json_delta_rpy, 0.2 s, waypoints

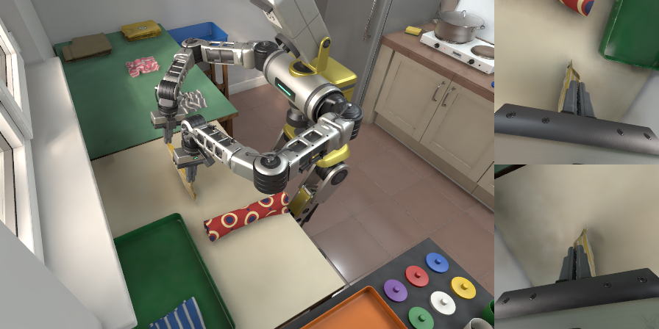R 481 -203 128, 19 0 -98, -98 -1 -19, 3. L 475 18 128, 19 1 -98, 98 2 19, 3. Base. Camera 645 728 919, -33 -61 -72, -88 47 0

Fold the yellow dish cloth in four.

{"right": {"position": {"x": 35.6, "y": 0.1, "z": 5.8}, "rotation": {"roll": 0.3, "pitch": -2.2, "yaw": 0.0}, "grip": 0.05}, "left": {"position": {"x": 36.1, "y": 0.4, "z": 5.6}, "rotation": {"roll": 0.1, "pitch": -1.7, "yaw": 0.0}, "grip": 0.05}, "base": {"forward": 0.1, "left": 0.1, "turn_left": 0.0}}
